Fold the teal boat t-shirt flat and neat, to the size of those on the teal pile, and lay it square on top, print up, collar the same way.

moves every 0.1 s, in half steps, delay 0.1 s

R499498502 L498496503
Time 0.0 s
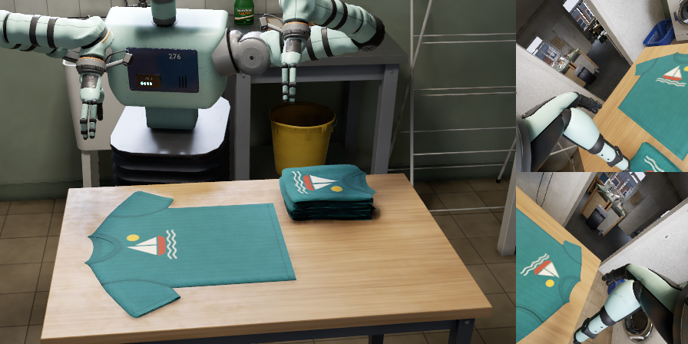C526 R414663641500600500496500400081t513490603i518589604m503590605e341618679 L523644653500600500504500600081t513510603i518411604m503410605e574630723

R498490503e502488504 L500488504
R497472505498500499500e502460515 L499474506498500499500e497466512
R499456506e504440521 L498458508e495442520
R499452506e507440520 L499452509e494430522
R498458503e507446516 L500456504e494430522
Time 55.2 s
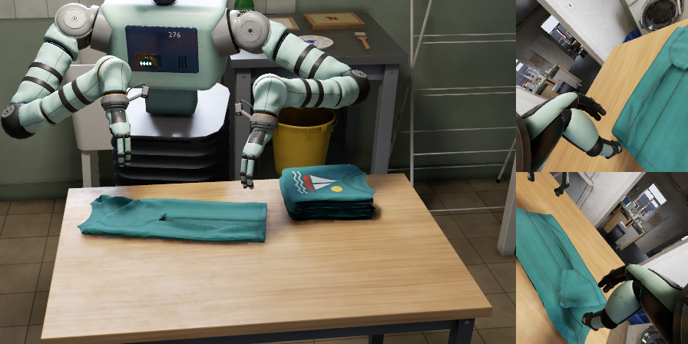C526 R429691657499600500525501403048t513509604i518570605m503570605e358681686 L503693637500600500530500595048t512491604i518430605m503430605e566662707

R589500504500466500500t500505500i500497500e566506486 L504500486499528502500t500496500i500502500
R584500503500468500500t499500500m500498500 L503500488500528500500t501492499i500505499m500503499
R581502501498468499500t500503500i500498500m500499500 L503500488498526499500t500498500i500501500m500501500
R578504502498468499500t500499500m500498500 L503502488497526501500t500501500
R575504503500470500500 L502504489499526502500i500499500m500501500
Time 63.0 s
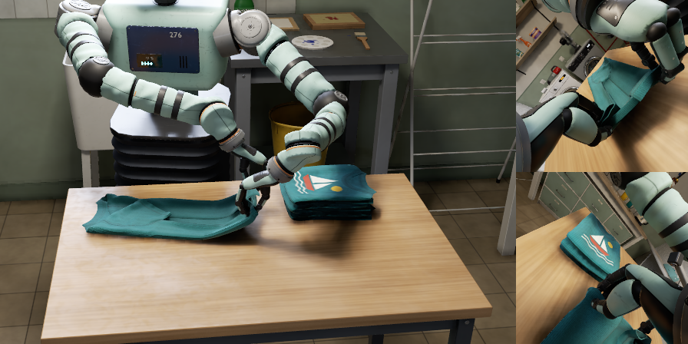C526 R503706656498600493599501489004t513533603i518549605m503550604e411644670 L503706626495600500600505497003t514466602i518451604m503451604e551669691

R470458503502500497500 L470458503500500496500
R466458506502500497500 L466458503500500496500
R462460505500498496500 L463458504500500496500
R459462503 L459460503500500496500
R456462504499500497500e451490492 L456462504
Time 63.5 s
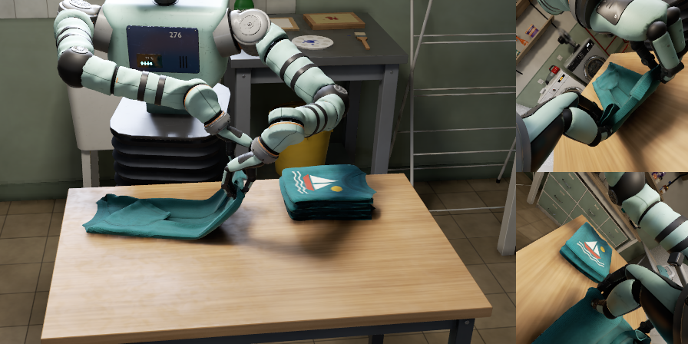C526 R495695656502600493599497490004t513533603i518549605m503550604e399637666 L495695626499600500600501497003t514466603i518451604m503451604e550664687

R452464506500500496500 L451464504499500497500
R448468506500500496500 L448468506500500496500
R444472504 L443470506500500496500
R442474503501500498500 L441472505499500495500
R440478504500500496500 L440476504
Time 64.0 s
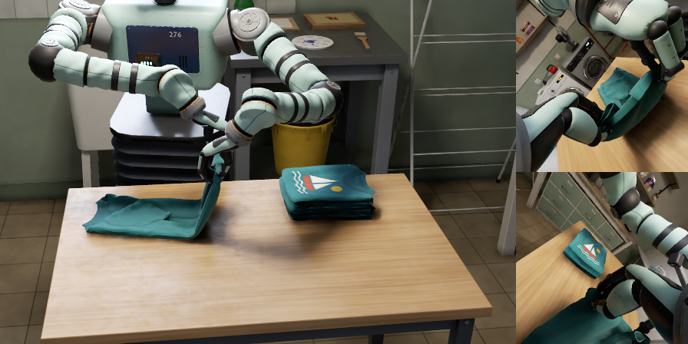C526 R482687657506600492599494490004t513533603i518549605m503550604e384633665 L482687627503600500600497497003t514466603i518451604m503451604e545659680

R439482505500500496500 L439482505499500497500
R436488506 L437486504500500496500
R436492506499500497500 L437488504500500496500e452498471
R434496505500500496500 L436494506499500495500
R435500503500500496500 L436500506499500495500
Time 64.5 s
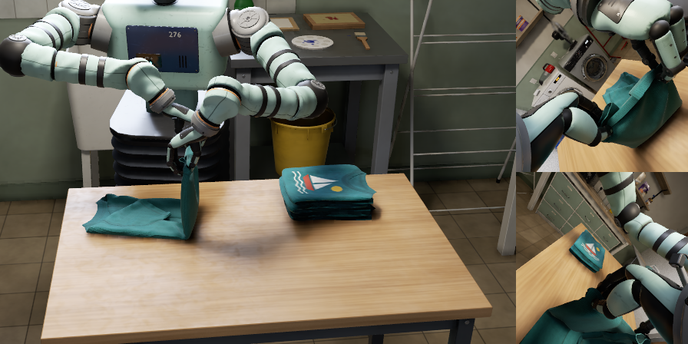C526 R465683658510599491599490489004t513533603i518549605m503550604e365631667 L465683627507600500600493497003t514466603i518451604m503451604e535657672

R437504504 L437502504
R439508505499498497500 L437506504499500497500
R441512505500500496500 L440512506499500495500
R443516506502500497500 L443516506499500495500
R446520505502500497500 L446518505498500496500
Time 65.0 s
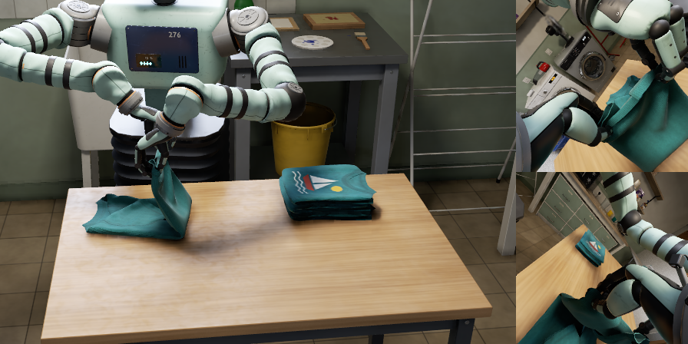C526 R448685658514599491598485490004t513533603i518549605m503550604e347634674 L448685628513599500599488496003t514466603i518451604m503451604e521656667

R449522504499500497500 L449520504498500496500
R453526505499500497500 L453524505499500497500
R457528505499500497500 L457526505499500497500
R462530505499500497500 L460530504499500495500
R465532505499500497500 L463532504
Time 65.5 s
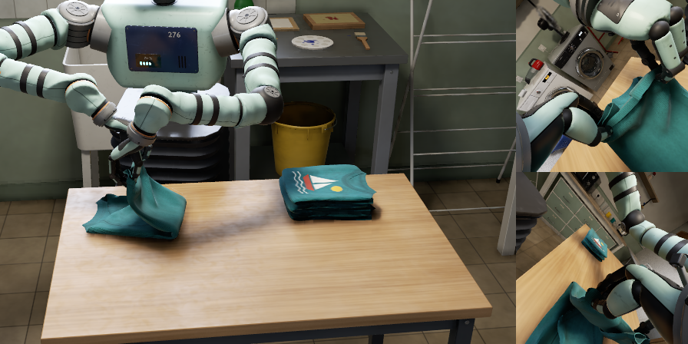C526 R433692659517598491598482490004t513533603i518549605m503550604e334638683 L433692629517599500599483496003t514466603i518451604m503451604e509658665

R468532502499500497500 L470532503499500497500
R473532502499500497500 L475532504499500497500
R476534505499500497500 L477532503498500496500
R479534504501500498500 L479532504498500496500
R485534502501500498500 L484532504499500497500
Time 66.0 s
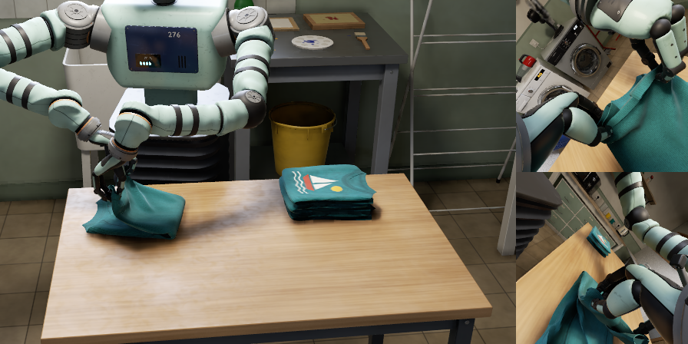C526 R425702659521597490597478490004t513533603i518549605m503550605e328644690 L425702629521598500598479496003t514466603i518451604m503451604e499661666

R489532503499500497500 L486532503499500497500
R491530504499500497500 L491530504499500497500
R493530503499500497500 L493528503499500497500
R496528502499500497500 L496526502
R498524503 L498526503499500497500
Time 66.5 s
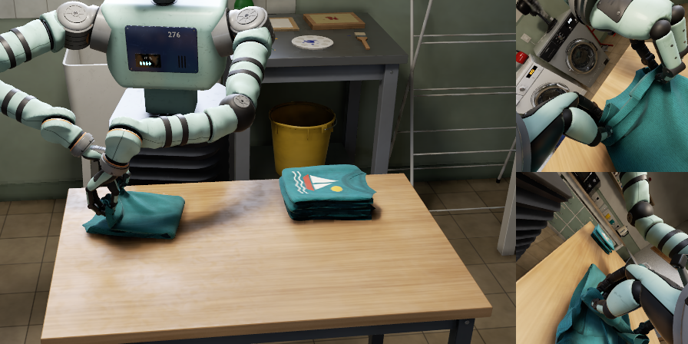C526 R421712660523597491596476490004t513533603i518549605m503550605e326650693 L421712629524597500597476496003t514466603i518451604m503451604e493664667

R498522503498500499500 L499524502
R501520503 L501518503498500499500
R502512504 L501508503
hold
L503498502
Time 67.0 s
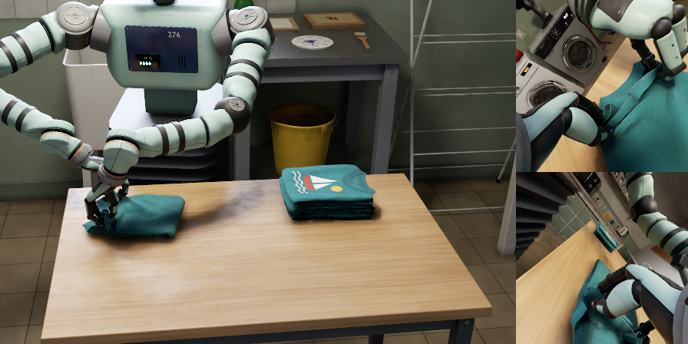C526 R420718660525596490596474490004t513533603i518549605m503550604e327654694 L420718629526597499597474496003t514466603i518451604m503451604e490667669

R502496501
R502496501501500498500
hold
hold
hold
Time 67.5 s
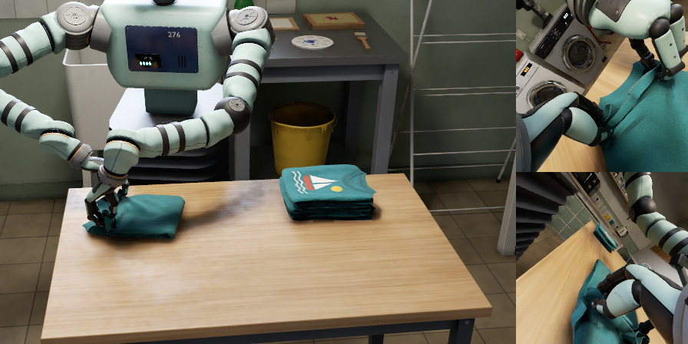C526 R420718660525596491596474490004t513533603i518549605m503550604e326654695 L420718629526597499597474496003t514466603i518451604m503451604e490667669

hold
R505498503 L503496502
L505496503
R505496503
hold
hold
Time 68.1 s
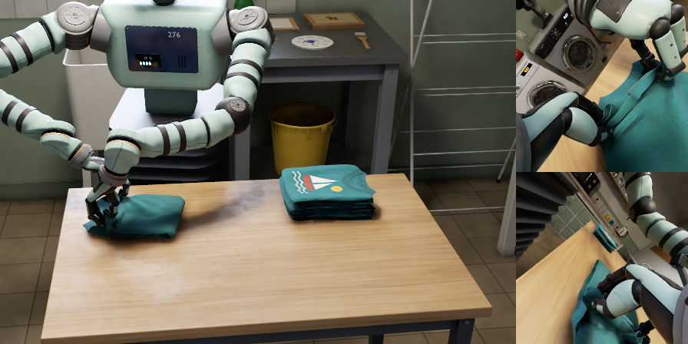C526 R421718660525596491596474490004t513533603i518549605m503550604e327654694 L420718629526597499597474496003t514466603i518451604m503451604e491667669

hold
R508478502500500504500 L509476501501500503500
R515456502499500509500 L515456502500500507500
R522450502501500510500 L522450502501500510500
R525450501501500510500 L525452501501500510500
R528450500501500510500 L527452502499500509500
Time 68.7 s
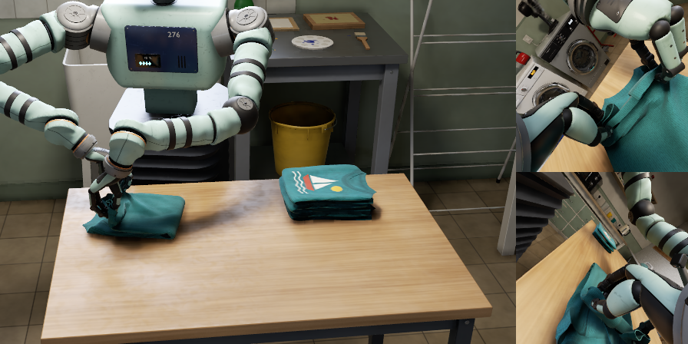C526 R423711660520597491597479490004t513533603i518549605m503550604e328649691 L423711629521598499598479496003t514466603i518451604m503451604e496665668

R531450502500500507500 L530450501500500507500
R536448503500500507500 L535448500500500507500
R541446501500500507500 L541448501500500507500
R548446501501500505500e541464462 L548448501503500507500
R556448500501500505500 L554448499503500507500
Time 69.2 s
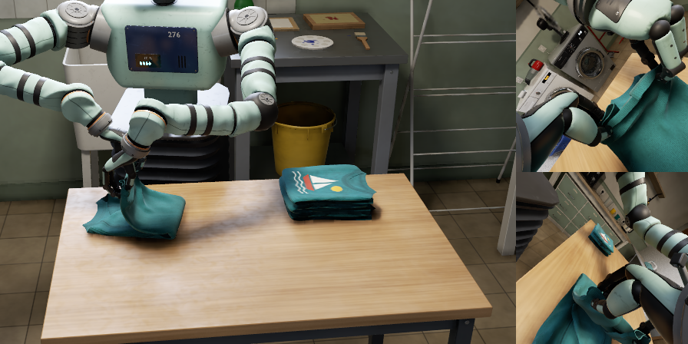C526 R431697659513599491599487490004t513533603i518549605m503550604e335641683 L431697629514599499599486497003t514466603i518451604m503451604e508662666

R556456500501500505500 L556454500501500505500
R555464502500500504500t502512496 L554462499500500504500
R553472501500500504500 L554474499500500504500
R554480499500500504500 L554482499501500505500
R557484502500500504500i499491497 L556484500
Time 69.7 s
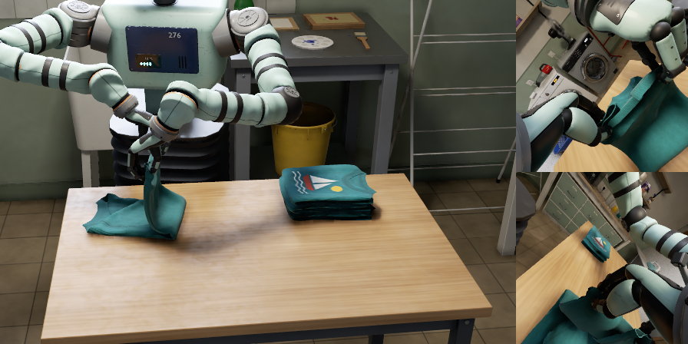C526 R446687659507599492599492490004t513533603i518549605m503550604e349633673 L446687628508600499600492497003t514466603i518451604m503451604e522659668

R557486502 L558486500501500503500
R554488499499500502500 L554488499501500503500e532504517
R547488500499500502500 L547490500501500503500
R534490502499500502500 L534490502501500503500
R520494502 L520494502
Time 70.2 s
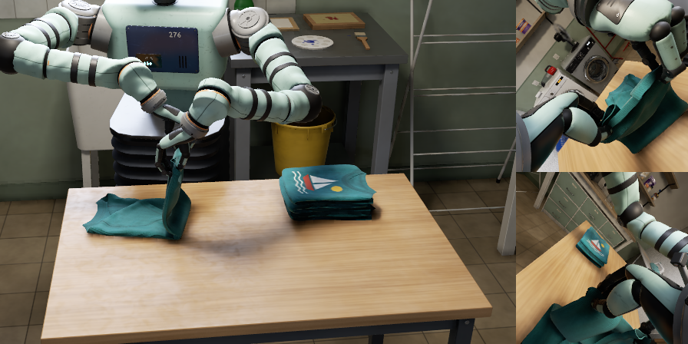C526 R461684658504600493599496490004t513532603i518549605m503550604e364630667 L461684628504600500600496497003t514466602i518451604m503451604e533659672

R503498502 L503498502
R489502503 L489502503
R475508504499500497500 L476508502500500496500
R467512504499500495500 L467510504
R462514505499500495500 L462512505499500495500
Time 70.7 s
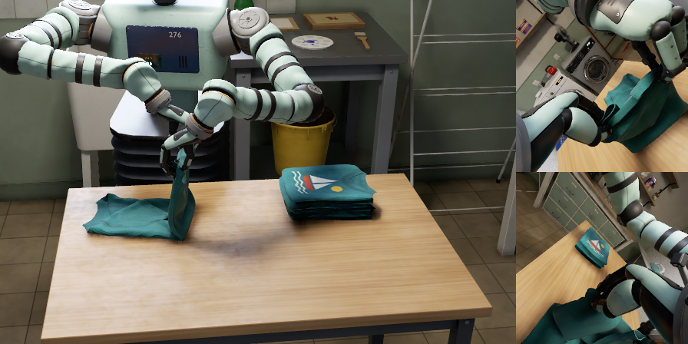C526 R462685658504600492599495490004t513532603i518549605m503550604e364631667 L462685628505600500600495497003t514466602i518451604m503451604e533659672

R459516503500500496500 L459516503500500493500
R459518503500500496500 L460518502499500495500
R460520504499500495500 L460518504499500495500
R463522504499500495500 L462520505499500495500
R463524504500500496500t502513495 L462524505499500495500
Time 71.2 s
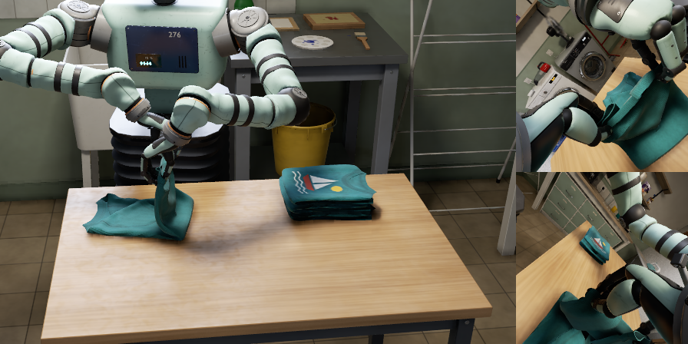C526 R451690659509599491599490490004t513533603i518549605m503550604e352636672 L451690628510599500599490496003t514466603i518451604m503451604e525660669

R460526504500500496500i499490496 L460526504499500495500
R459530503500500493500 L459530503499500495500
R460532504500500493500 L460532504499500495500
R462534505500500496500 L463532504499500495500
R466532503500500496500 L467530504499500495500
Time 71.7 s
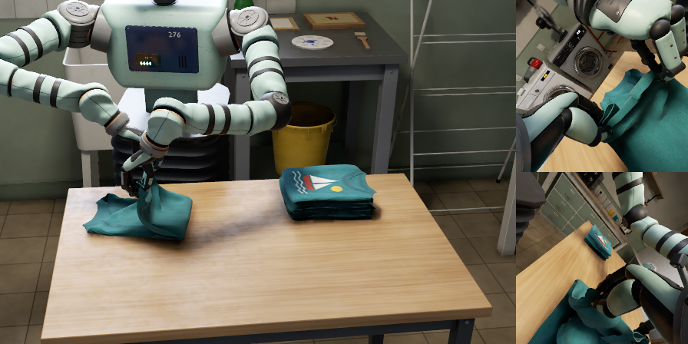C526 R440699659515598491598484490004t513533603i518549605m503550604e341643679 L440699629516599500599484496003t514466603i518451604m503451604e514663668

R470530503499500495500 L470528503
R476526505 L475526504499500497500
R479524504499500497500 L479524504499500495500
R480524502500500496500 L482522503
R483522501499500495500 L482522503499500497500
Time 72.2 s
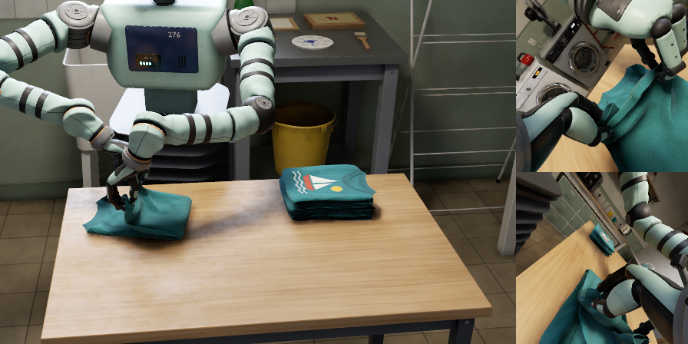C526 R432708659519598491597480490004t513533603i518549605m503550605e334648685 L432708629521598499598479496003t514466603i518451604m503451604e505665667

R485522502 L482522503500500496500
R484520504499500497500 L485520502
R486520503 L486518503499500497500
R489518503499500497500 L489516503498500496500
R493518503 L492516502
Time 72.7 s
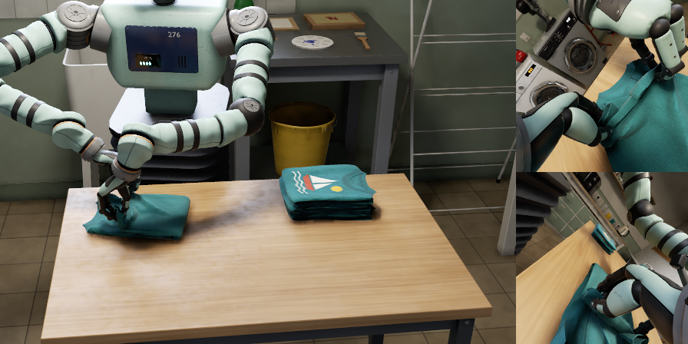C526 R427714659523597490597476490004t513533603i518549605m503550605e331651688 L427714629524597500597476496003t514466603i518451604m503451604e498667668

R496516502499500497500 L493516503499500497500
R498508503 L498508503
hold
hold
hold
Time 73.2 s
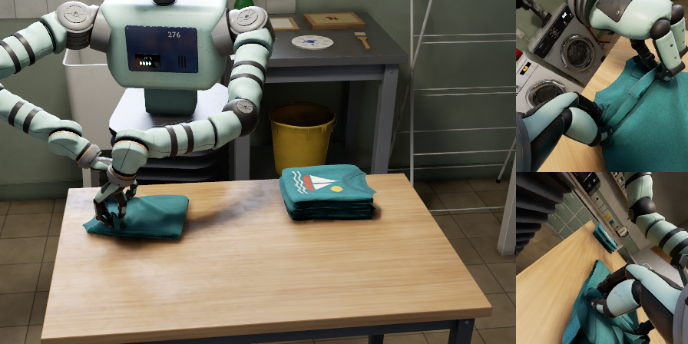C526 R425718660525596490596474490004t513533603i518549605m503550605e330653690 L425718629526596499596474496003t514466603i518451604m503451604e495668669

R502496501499500502500t501512496i499491497 L502496501501500503500
R499496502500500504500t501511496 L499496502500500504500
R498496503501500505500t501507497i499494497m501497499 L496496502500500504500t500493498i500506498m501502500
R498496503501500505500t500499500i500499499m501500500 L496496502499500506500t500502501i500499500m500498501
R498494503501500505500t500492501i500505500m500505501 L499494502500500507500t499509502i500495501m500495501
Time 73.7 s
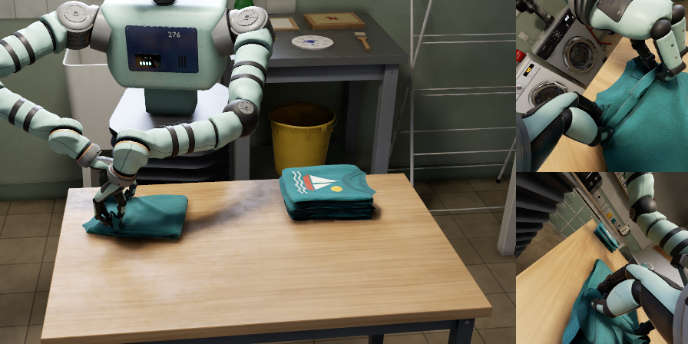C526 R424718660522597491597477490005t513532603i517549605m503550605e330652690 L424718629523597499597477496003t514467603i518451604m503451604e495668669

R498494503499500506500t500493501i500504501m500503501 L499494502501500505500
R499494502500502507500t500489501i500509501m500508501 L496496502500500507500t499513501i500492501m500493500
R496496502500500507500t500496500i500503500m500502500 L496496502500500507500t500504500i500498500m500498500
R496496502500500507500t500493500i500506500m500507500 L498494503499500506500t500507500i500494500m500494500
R498494503500500507500t500499500i500501500m500501500 L498494503499500506500t500501500i500498500m500498500
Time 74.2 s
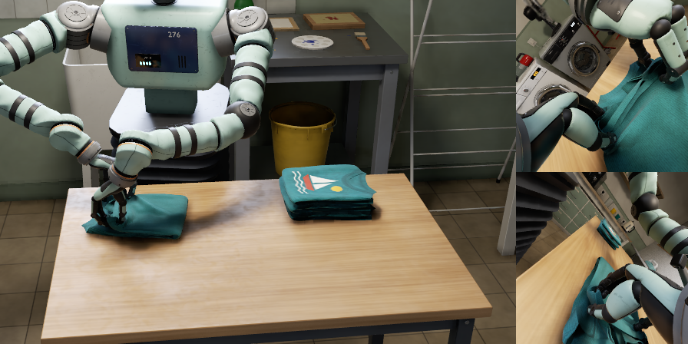C526 R423717660516598491598483490021t512522604i518556605m504556606e330650689 L423717629517599500598483496021t513478604i518444605m503444605e496670670

R498494503500500507500t500494500i500506500m500506500 L496494502500500507500t500506500i500493500m500493500
R496494502502500508500t500499500i500501500m500501500 L496494502501500510500t500502500i500498500m500498500
R496494502502500508500t500493500i500507500m500507500 L496494502501500510500t500507500i500494500m500493500
R496494502499500509500t500498500i500501500m500501500 L496494502499500509500t500502500i500499500m500499500
R495492501501500510500t500493500i500507500m500507500 L493494503499500509500t500507500i500493500m500493500
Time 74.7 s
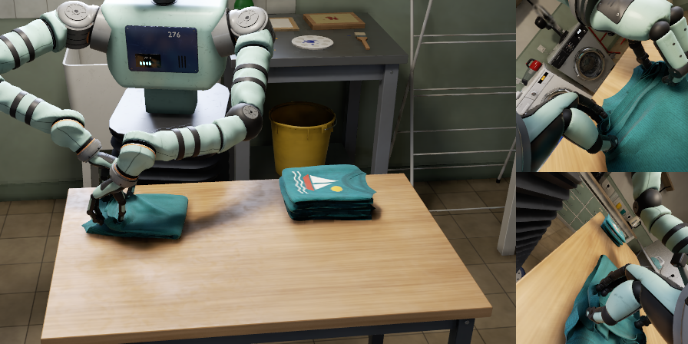C526 R421717660509599492599490490033t512517604i518562606m503562606e331648688 L421716629509600500599491496033t512483604i518438605m503437605e498671670

R495492501501500510500t500499500i500501500m500501500 L493492503501500510500t500502500i500498500m500499500
R496494502501500510500t500494500i500506500m500506500 L495492501500500512500t500507500i500493500m500493500
R495494504501500510500t500494500i500506500m500506500 L496494502499500509500t500506500i500495500
R498496503500500507500 L498496503500500504500
R501496503
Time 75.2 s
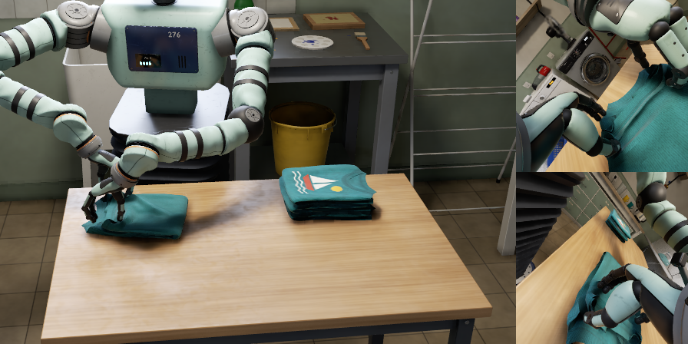C526 R419716660500600493599499489047t512510605i518569606m503569606e332645686 L419716629501600500600499496048t512491605i518431605m503430605e499673672

hold
hold
R508496502501498505500 L506496501499500509500
R514496504503498514500 L511496502501500514500
R517496503504498516500 L512498503501500517500
R512494503504498516500 L508498502501500517500
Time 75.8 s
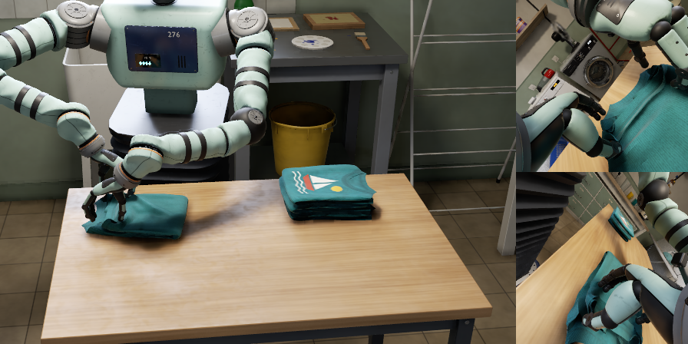C526 R420715660495600494599505490051t512508604i518571606m503571606e335644683 L419715629495600500600505496050t512492604i518430605m503429605e501675673

R505496503504498516500 L505498503500500516500
R502500501502498515500 L502500501500500516500
R499502502502498513500 L499502502501500514500
R497500501503498511500 L496502502501500510500
R493498500 L493502503500500504500
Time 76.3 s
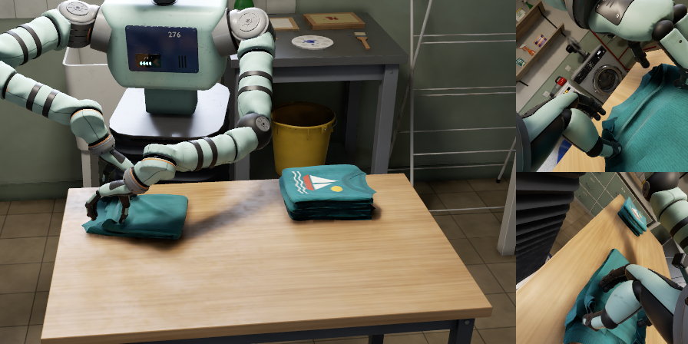C526 R421716660480598497598519493051t512508604i518571606m503571606e341641678 L420716629480598501598520496050t512492604i518430605m503429605e503680676

R489498503 L489500503
R484498504 L482498503
R479498504 L477496503
R477498503 L477496503
R477498503 L476498505
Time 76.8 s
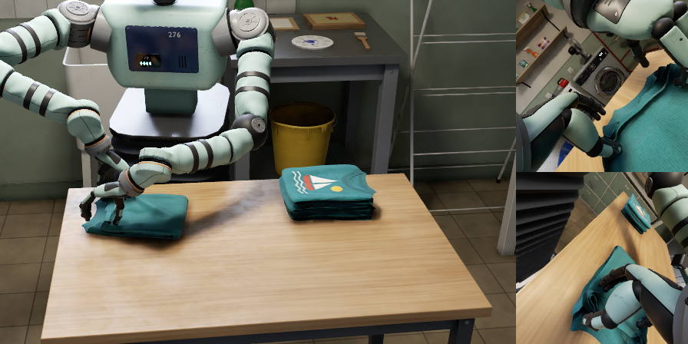C526 R417716660478598498597522493051t512508604i518571606m503571606e339639679 L416717629478598501597522496050t512492604i518430605m503429605e500680676

R477498503 L476498505
R475498504 L477496503
R475498504 L477496503
R477498503 L479498504
R483498501 L484498504
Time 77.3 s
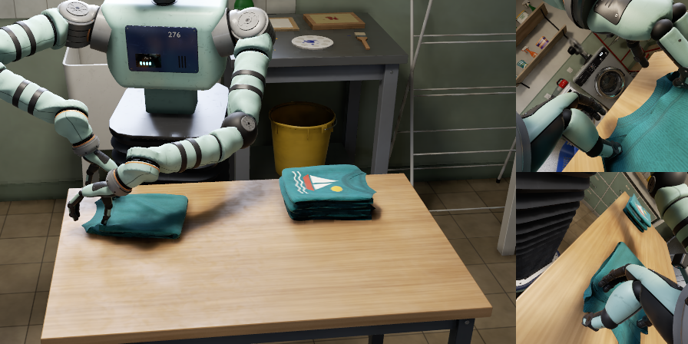C526 R410716660478598498597522493051t512508604i518571606m503571606e334638683 L409717630478598501597522496050t512493604i518430605m503429605e494679676

R489496503i500499500m500499500 L490494501t500499500
R496488502 L496486500
R501478503t501501500 L501478503
R503468502 L503468502
R504460500 L504458500t500499500
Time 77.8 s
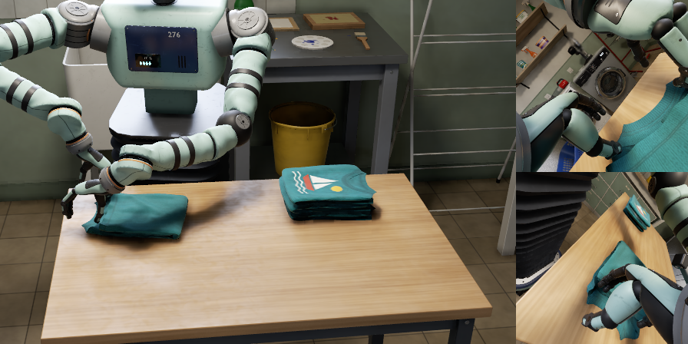C526 R406714661478598498597522493050t512508604i518570606m503570606e332637685 L406715630478598501597522496050t512492604i518430605m503429605e492678675

R504460500 L504458500i500501500m500501500
R504464500 L504464500i500501500m501500500
R509472501t500505500i500497500m500498499 L509472501t501495500i500503500m500502500
R514478499t500502500i500498500 L514476499t500499500i500502500
R525482501t500504500i500498500 L524480498t500495500i500503500m500502500
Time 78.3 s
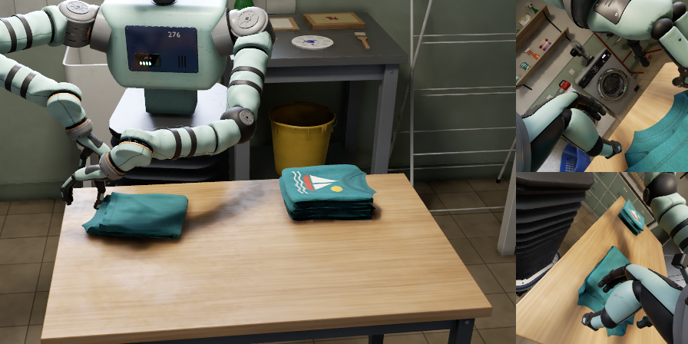C526 R408705660478598498597522493048t513509605i518570606m503570606e331631686 L407706629478598501597522496048t512490604i518431605m504430605e494674673

R535482500t500508499i500495499m500496499e528488477 L535482500t500501500i500501500
R545482499t499500500i500499500m500499501 L545482499t500501500m500501500
R551486500t500499500m500499501 L552482498t500501500
R558486500i500501500 L559484498m500501500
R568486499t500499500m500499500 L565486497t500499500i500501500m500502500
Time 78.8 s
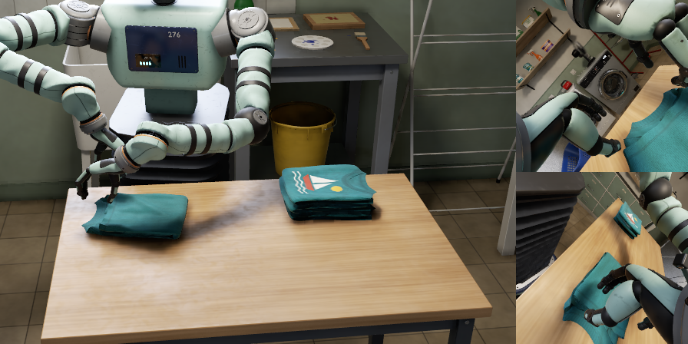C526 R417701659478597498597522493041t513514604i518567605m503567605e339628680 L417701628478598501597522496044t512489604i518433605m503432605e503674672

R574490497i500499500 L571490498t500495500i500503500
R578492498 L578490498t500498500i500502500m500502500
R584492499t500501500i500499500m500499500 L584492496t500495500i500503500
R582494500 L581494497t500501500i500500499
R550496502 L549496499t500501500i500499500
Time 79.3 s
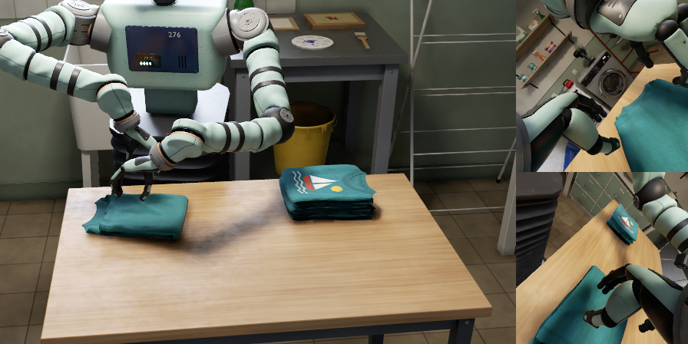C526 R438699658477597498597522494041t513512604i518566605m503566605e357629670 L437699627478597500597522496039t513486605i518435605m503434605e519675675

L515498502i500499500
hold
hold
hold
hold
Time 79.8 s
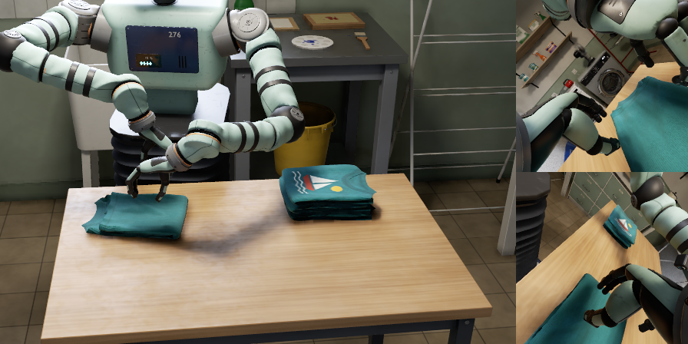C526 R445699658478597498597522493040t513513604i518566605m503566605e363629668 L444699626478597501597522496040t512487605i518435605m503434605e523675676

hold
R497498501 L499496502
hold
hold
L499498502
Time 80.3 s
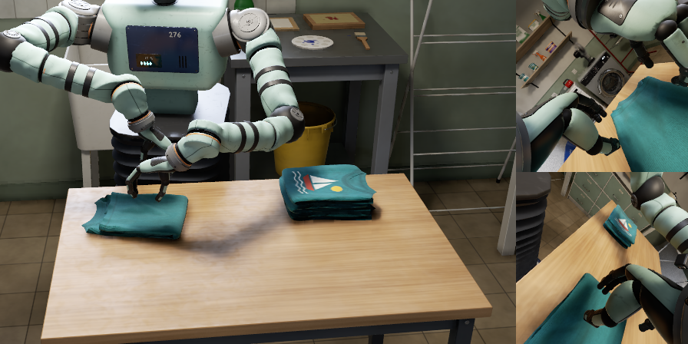C526 R444699658478597498597522493040t513513604i518566605m503566605e362629668 L444699626478597501597522496040t512487605i518435605m503434605e523675676

L499498502
R511502502t500503500i500498500m500499500 L511502502t500499500i500501500m500501500
R530512501501498498500t500507499i500496499m500497499 L530512501
R539518500t500502500i500499500m500499500 L543518502499500497500t500497500
R542520500502498497500t500499500m500499500 L544520501t501492499i500504500m500502500
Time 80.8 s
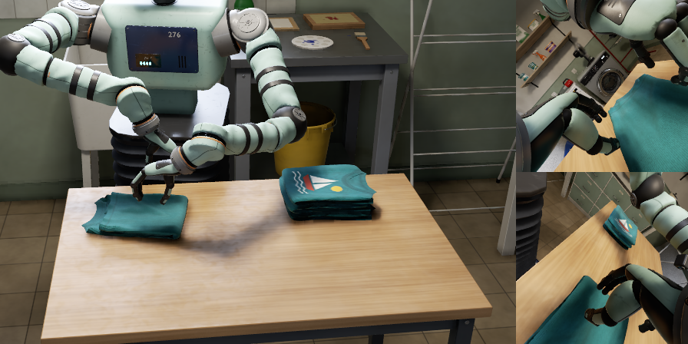C526 R449701658478598499598521495034t513517604i518563605m503564605e365631667 L448701626478598501598522496039t512486605i518435605m503435605e525675677

R538522499502498497500t500498500i500500501m500499500 L539522500499500497500t500498500i500501500m500501500
R532522501t500499500m500499500 L534522502t500493499i500505499m500503499
R527522502501498498500t500502500i500499500 L527522502501500498500t500502500i500501500m500501500
R522520502502498497500t500507499i500496499m500498499 L522520502501500498500m500501500
R516520500t500501500i500498500m500499500 L518522501t500502501m500501501
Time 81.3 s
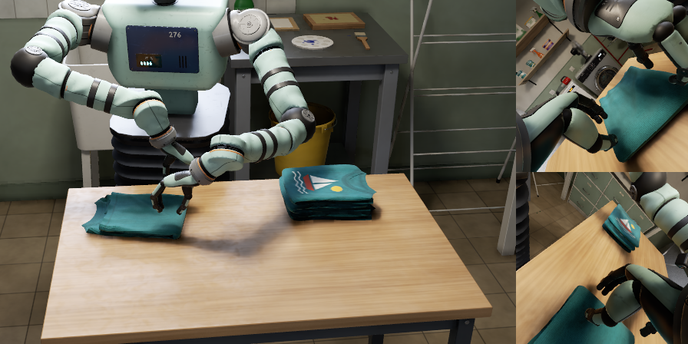C526 R458708657480598501598520497034t513516604i518563605m504563605e375637665 L458708626480598501598520496030t513481604i518439605m503437605e530677681

R511522502t500506499i500495499m500498499 L513522501499500497500
R507524504t500498501i500501501m500499501 L508522502m500501500
R503526502i500501500 L503524502
R501526503 L502524501
R501522503 L501522503
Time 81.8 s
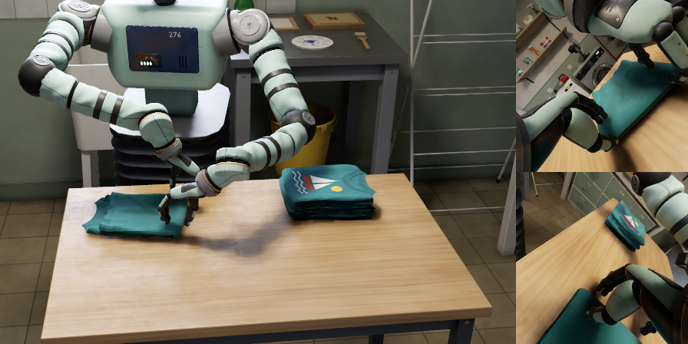C526 R461716657481598501598519497031t513518605i518561605m504561605e378643666 L461715626481598501598519496031t513483605i518438605m503439605e531680683

R499518502 L501518503
R499514502 L499514502
R499512502 L499512502
R499510502 L498510503
R499506502 L498506503
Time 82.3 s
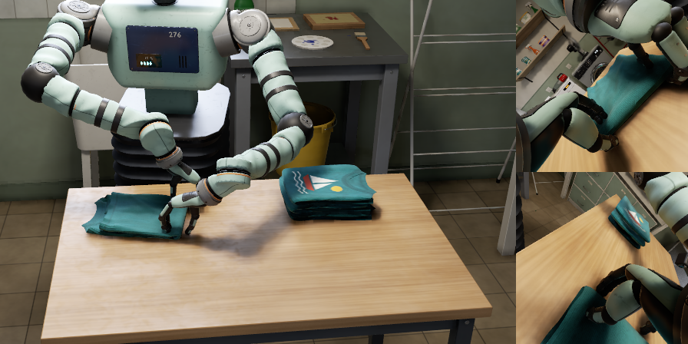C526 R461721657481598501598519497031t513517605i518561605m504561606e379647666 L461721626481598501598519496031t513482605i518438605m503439605e529682684

R498504503 L499504502
hold
R499500502 Lt500501499
hold
Rm500501500
hold
R497500501t500503499i500500501m500499499 Lt500500501i500501500
Rt501508499i500497500m500497500 Lt500494500i500504500m500502500
Rt501513497i500493499m500495499 Lt501488498i500508498m500504499
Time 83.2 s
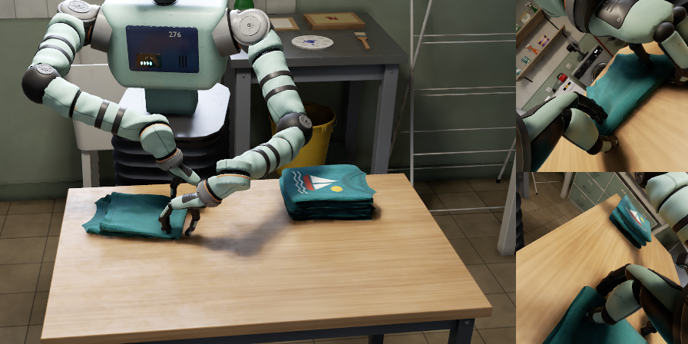C526 R461722657481598501598519497031t513517605i518561605m504561605e379648666 L461721626481598501598519496031t513483604i518439605m503439605e529683684

Rt501515497i500491498m500495499 Lt501484496i500511498m500506499
R496500502m500496499 Lt501489497i500508498
Rt501512497i500493498m500496499 Lt500491497i499508498m500505499
R499500502t501508498i500496499 Lt500494499
Rt501507498i500496499m500496499 Li500506499m500504500
